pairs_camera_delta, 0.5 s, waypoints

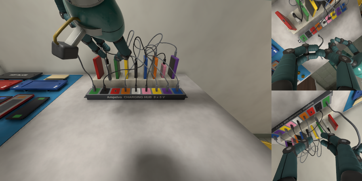R -68 -100 250, -7 12 99, -89 -45 -1, 20, tips 0 -19 145, 12 18 147, -12 18 147. L -147 -179 258, 26 80 54, 76 17 -62, 0, tips 0 6 130, 12 -4 131, -12 -3 131. Base. Head 0 33. Camera 258, 0 -84 -54

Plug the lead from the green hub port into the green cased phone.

R: position x=-6 y=+7 z=+3 rotation rx=-0.1 ry=+3.2 rz=+1.6 grip=+11 thumb thumb_x=+0 thumb_y=-6 thumb_z=+1 index index_x=+0 index_y=+5 index_z=+0 middle middle_x=+0 middle_y=+6 middle_z=+0 | L: position x=+0 y=+0 z=+0 thumb thumb_x=+0 thumb_y=-7 thumb_z=-5 index index_x=+0 index_y=+6 index_z=-4 middle middle_x=+0 middle_y=+6 middle_z=-4 | base forward=+0 left=+0 turn_left=+0.0
